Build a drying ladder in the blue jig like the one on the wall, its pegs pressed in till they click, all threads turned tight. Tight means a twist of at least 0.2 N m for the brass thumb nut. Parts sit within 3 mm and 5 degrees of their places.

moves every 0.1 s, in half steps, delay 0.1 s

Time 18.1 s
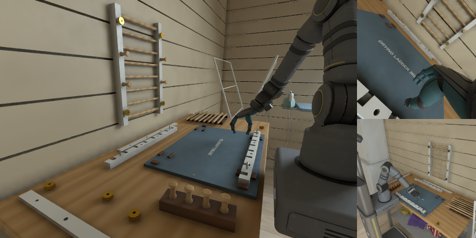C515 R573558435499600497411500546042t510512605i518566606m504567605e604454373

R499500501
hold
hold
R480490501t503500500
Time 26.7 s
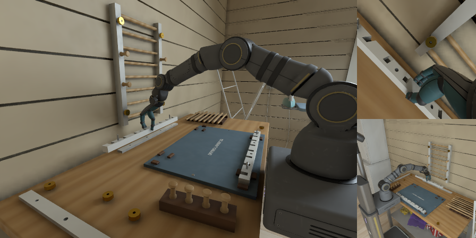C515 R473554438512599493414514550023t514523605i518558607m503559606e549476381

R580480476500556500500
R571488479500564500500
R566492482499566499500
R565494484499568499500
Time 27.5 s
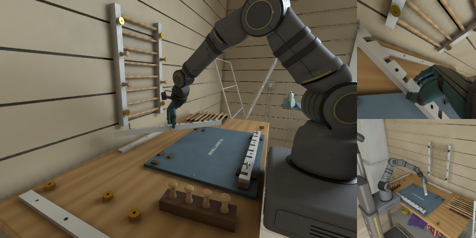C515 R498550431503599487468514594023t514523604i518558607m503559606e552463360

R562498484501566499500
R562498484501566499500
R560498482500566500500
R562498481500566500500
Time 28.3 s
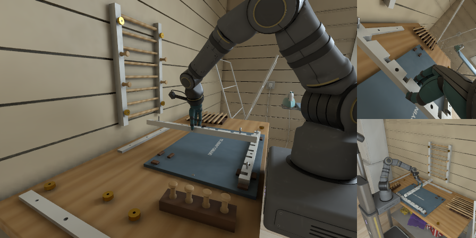C515 R521550424493599489549513586023t514523604i518559607m503559606e549464345

R562498484500566500500
R563498485500564500500
R561500491500564497500
R540500510500564497500
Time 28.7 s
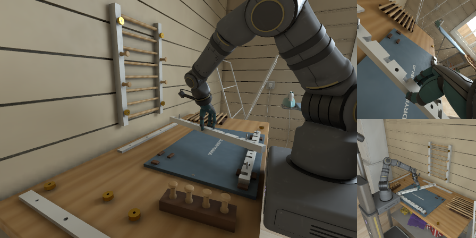C515 R532550421488599493580514558023t514523604i518559607m503559606e547466342

R515498528499566499500
R484498540499566499500
R463498542500564500500
R452500540500564500500
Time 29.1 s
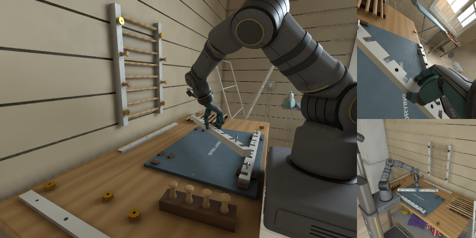C515 R536550424487599498597513520023t514523604i518559607m503559606e541472348

R447500538500564500500
R442504541500564500500
R436510547500560500500
R430526552500548500500
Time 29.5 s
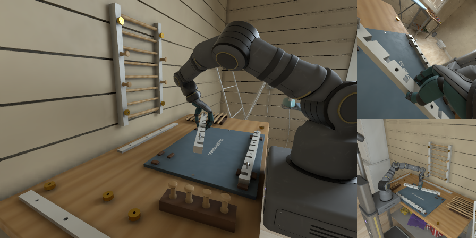C515 R525551433489599504596512474023t514523604i518559607m503559606e535487367

R428544553500534500500
R445556539499518501500
R468554522
R486534509
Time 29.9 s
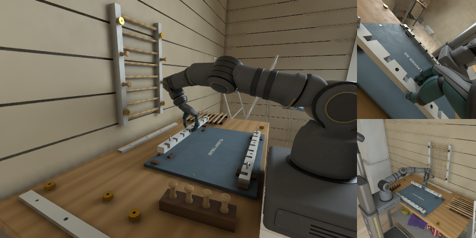C515 R515558441491599506589511455023t515523604i518559607m503559606e537500382

R494514503
hold
R501498501501500501500
hold
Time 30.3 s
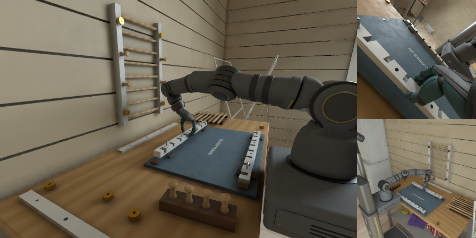C515 R513563442490599505589512455023t515523604i518559607m503559606e538504385

hold
hold
R499498501
R497500503
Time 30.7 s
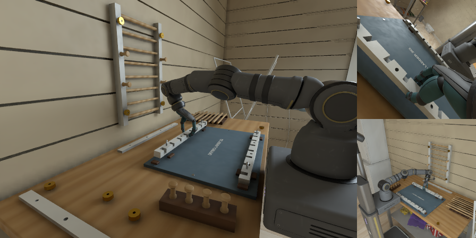C515 R513562442489599506588512455023t515523604i518559607m503559606e538504385

R496502504499500499500
R496504504498498496500
hold
R500500503
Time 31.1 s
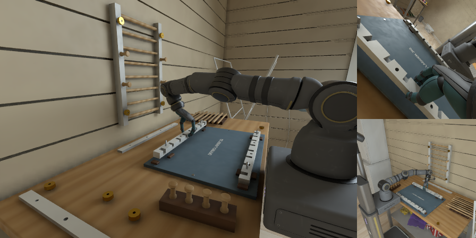C515 R512563442490599506589511455023t515523604i518559607m503559606e540506388

R501500501
R501504501
R500510500
R500510500
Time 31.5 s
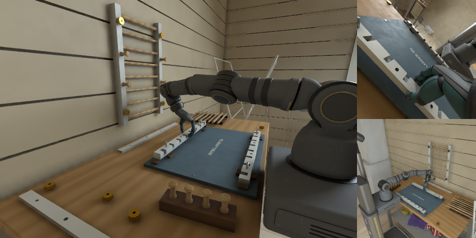C515 R512564443491599505589510456023t515523604i518559607m503559606e540507389

R500510500
R500508500
R500508500
R500510500
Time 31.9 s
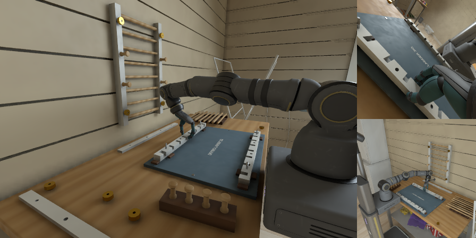C515 R512566443491599505589510456023t515524604i518559607m503559606e540509389

hold
hold
hold
R501500501
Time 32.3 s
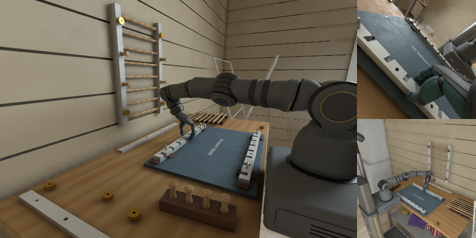C515 R512567443491599505589510456023t515524604i518559607m503559606e540509389

hold
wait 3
Rt497488500i500509500m500510500
Rt496482499i500514500m500516499
Ri500518499m500517499
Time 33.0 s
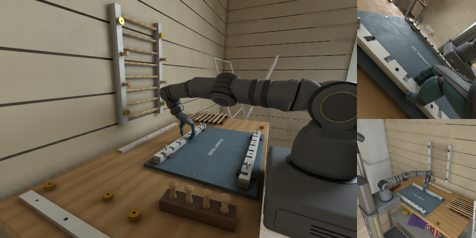C515 R512567443491599505589510456029t514520604i518562607m503563606e540509389

R500500500i500506499m500506499
Rt499498500i500497499m500496500
Rt500504501i499493499m500492500
R500500500t500505501i499495499
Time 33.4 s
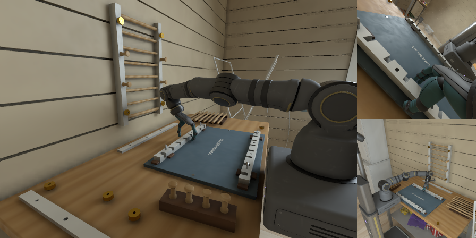C515 R512567443491599505589510456051t511507604i518570606m503571605e540509389

hold
hold
Rt500501500
Rt500501500
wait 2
R500482500
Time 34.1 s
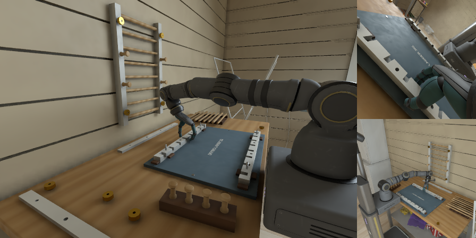C515 R512567443491599505589510456042t511512604i517567605m503567605e540509389

R503464500
R520440491
R538432480
R547446473
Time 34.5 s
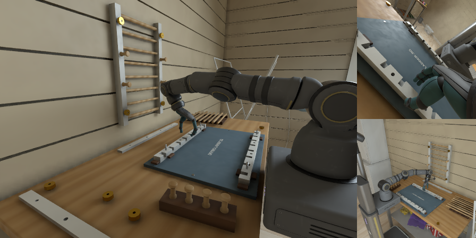C515 R514560442491599505589510456042t511512604i517567605m503567605e539505387

R545470476e484450444
R528490485
R512498493
hold
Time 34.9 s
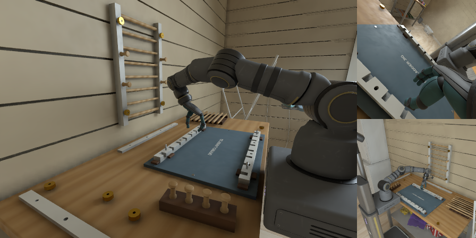C515 R521555438491599505589511456042t511512604i517567605m503567605e536494376

hold
hold
B498496500
B493486500
B487476500
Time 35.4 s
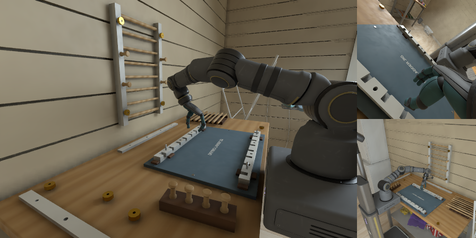C515 R521555438491599505589510456042t511512604i517567605m503567605e536494376

B485472501
B489480501
B496490500
B500491499
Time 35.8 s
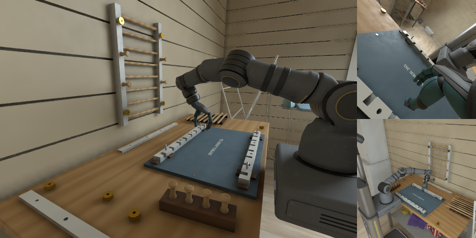C515 R531555445491599505589510456042t511512604i517567605m503567605e545494383

B501482500
B500470500
B500459500
B500450499
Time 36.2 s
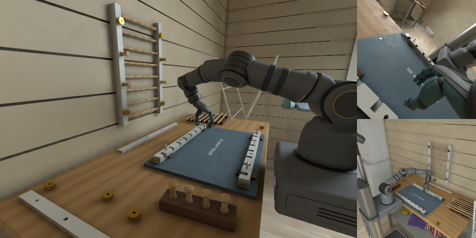C515 R533555450491599506589510456042t511512604i517567605m503567605e548494388

B500443499
B500438499
B500433500
B500430500
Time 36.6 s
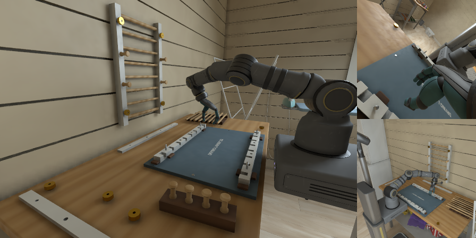C515 R544555471491599505589510456042t511512604i517567605m503567605e559494409

B500430499
B500431499
B500434499
B500439500
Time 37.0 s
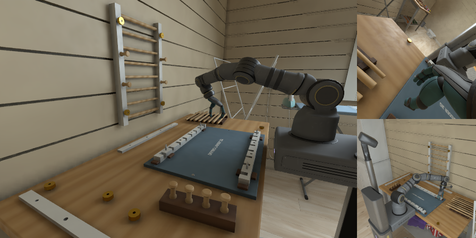C515 R558555497491599505589510455042t511512604i517567605m503567605e573494435

B500446500
B500454500
B500462499
B500472499
